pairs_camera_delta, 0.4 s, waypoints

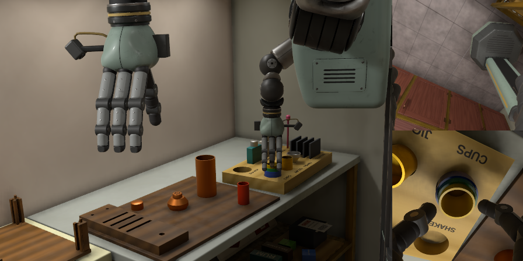R 251 97 1674, 4 98 22, -16 22 -96, 45, tips 0 -33 145, 23 79 144, 0 30 146, -23 81 145. L -84 -5 738, 5 97 24, 24 -24 94, 126, tips 0 76 145, 23 -74 147, 0 -74 147, -23 -74 147. Base. Camera 599, -5 -97 -24

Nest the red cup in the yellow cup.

R: position x=-59 y=-29 z=-12 rotation rx=-0.1 ry=-0.5 rz=-0.3 grip=+3 thumb thumb_x=+0 thumb_y=-2 thumb_z=+0 index index_x=+0 index_y=+20 index_z=-12 middle middle_x=+0 middle_y=+1 middle_z=+0 ring ring_x=+0 ring_y=+16 ring_z=-11 | L: position x=+1 y=+0 z=+0 rotation rx=+0.0 ry=+0.0 rz=+0.1 | base forward=+0 left=+0 turn_left=+0.0
